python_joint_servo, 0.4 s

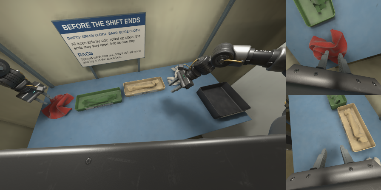R joints 94 52 -109 111 -44 15 56, 481 -209 181, -1 57 -82, 99 9 5, 43. L joints 106 69 -126 84 -69 8 -7, 452 596 137, 0 0 -100, -92 38 0, 30. Torso joints 839. Base. Head -3 57. Camera 120 -3 671, 54 -3 -84, -5 -100 0
right.servo_j([1.648, 0.903, -1.910, 1.944, -0.772, 0.262, 0.970])
right.gripper.move(0.043)
left.servo_j([1.847, 1.198, -2.206, 1.474, -1.206, 0.139, -0.122])
left.gripper.move(0.030)
torso.move(0.839)
base.move(0.000, 0.000, 0.000)
head.move(-0.051, 1.001)

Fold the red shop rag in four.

right.servo_j([1.650, 0.903, -1.909, 1.945, -0.774, 0.263, 0.973])
left.servo_j([1.790, 1.217, -2.186, 1.332, -1.184, 0.172, -0.566])
torso.move(0.838)
